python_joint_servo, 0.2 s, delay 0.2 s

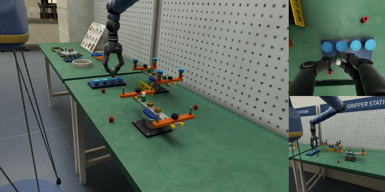R joints 89 6 -111 103 -69 -7 12, 609 142 83, 1 0 -100, -100 10 -1, 7, tips 0 -16 176, 15 15 178, -15 13 178. Torso joints 836. Base. Camera 153 -1046 446, 46 80 -38, 88 -48 6
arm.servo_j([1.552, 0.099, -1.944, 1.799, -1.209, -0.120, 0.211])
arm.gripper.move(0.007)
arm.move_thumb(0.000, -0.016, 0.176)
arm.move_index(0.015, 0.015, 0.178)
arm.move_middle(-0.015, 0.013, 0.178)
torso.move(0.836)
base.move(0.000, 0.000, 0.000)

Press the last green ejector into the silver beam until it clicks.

arm.servo_j([1.607, 0.285, -1.952, 1.971, -1.224, -0.119, 0.162])
arm.gripper.move(0.000)
arm.move_thumb(0.000, -0.009, 0.174)
arm.move_index(0.015, 0.011, 0.176)
arm.move_middle(-0.015, 0.007, 0.176)
base.move(0.000, 0.000, 0.001)
